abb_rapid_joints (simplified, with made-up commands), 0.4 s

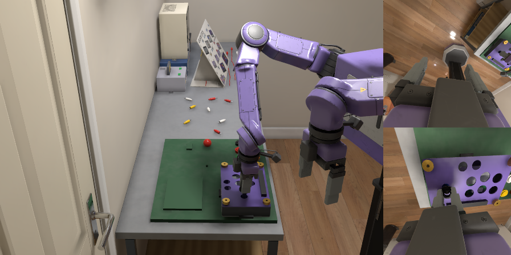R joints 115 27 40 114 -67 -63 104, 423 -155 102, 1 -11 -99, -21 -97 11, 20. L joints 162 41 30 111 -18 -93 65, 439 241 392, 0 0 -100, 0 -100 0, 94. Torso joints 826. Base. Camera 939 897 982, -27 -83 -49, -95 32 -2
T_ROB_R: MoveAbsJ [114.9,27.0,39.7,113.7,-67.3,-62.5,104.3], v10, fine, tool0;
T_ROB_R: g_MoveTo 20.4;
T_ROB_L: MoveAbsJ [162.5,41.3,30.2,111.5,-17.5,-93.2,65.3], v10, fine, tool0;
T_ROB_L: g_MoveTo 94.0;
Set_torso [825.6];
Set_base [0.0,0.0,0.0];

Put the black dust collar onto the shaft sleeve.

T_ROB_R: MoveAbsJ [114.4,18.9,39.1,110.7,-64.6,-67.8,110.1], v100, fine, tool0;
T_ROB_R: g_MoveTo 0.0;
T_ROB_L: MoveAbsJ [162.5,41.3,30.3,111.5,-17.5,-93.1,65.3], v10, fine, tool0;
Set_base [-0.2,0.0,0.0];
